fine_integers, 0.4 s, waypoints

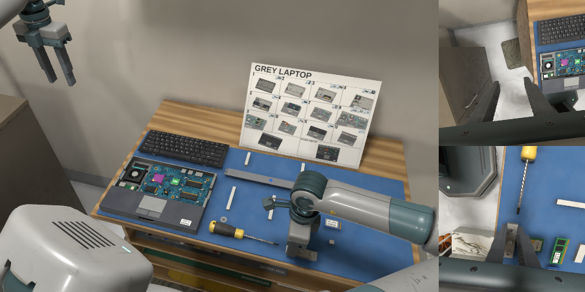R 391 -337 851, 0 0 -100, 98 -19 0, 20. L 698 338 1154, 0 -1 -100, -19 -98 1, 52. Base. Camera -56 -180 1696, 69 6 -72, 8 -100 0
39142,-33750,85123,-24184,-20039,8,2041,69830,33810,115428,31221,-2964,-48,5157,0,0,0

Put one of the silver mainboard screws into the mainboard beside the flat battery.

39251,-33676,85041,-24107,-20052,75,41,69814,33895,115398,31217,-2964,-45,5157,0,24,3
